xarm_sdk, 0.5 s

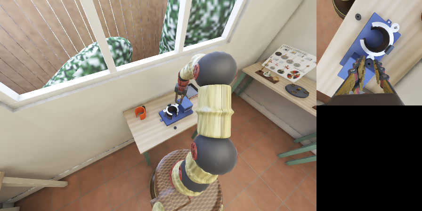R 533 -224 182, 2 -1 -100, 70 72 1, 23. Camera 46 161 923, 55 -23 -80, -38 -93 0
arm.set_servo_cartesian([532.5, -223.6, 181.8, 179.6, 0.9, 135.7])
arm.set_gripper_position(147)

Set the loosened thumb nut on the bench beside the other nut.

arm.set_servo_cartesian([443.1, -219.5, 177.1, 179.6, 0.5, 114.1])
arm.set_gripper_position(86)
